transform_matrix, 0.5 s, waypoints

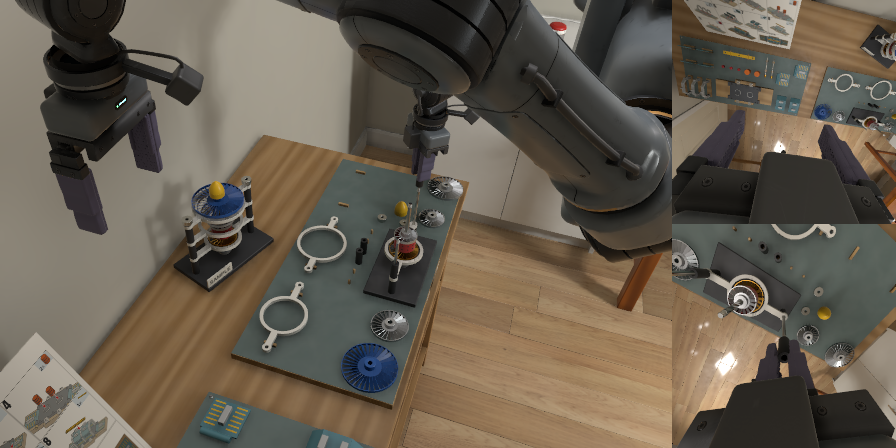R 327 -277 231, 1 0 -100, 65 -76 1, 15. L 540 374 625, 0 0 -100, 0 -100 0, 94. Base. Camera 180 779 1042, 22 -70 -68, -95 -32 3
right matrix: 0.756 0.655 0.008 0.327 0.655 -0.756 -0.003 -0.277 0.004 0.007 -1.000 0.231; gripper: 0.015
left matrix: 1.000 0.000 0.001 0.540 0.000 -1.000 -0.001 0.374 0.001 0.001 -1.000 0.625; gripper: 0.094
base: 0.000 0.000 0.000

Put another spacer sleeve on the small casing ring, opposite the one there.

right matrix: 0.756 0.655 0.006 0.326 0.655 -0.756 -0.003 -0.279 0.003 0.006 -1.000 0.224; gripper: 0.000
left matrix: 1.000 0.000 0.001 0.541 0.000 -1.000 0.000 0.374 0.001 0.000 -1.000 0.625
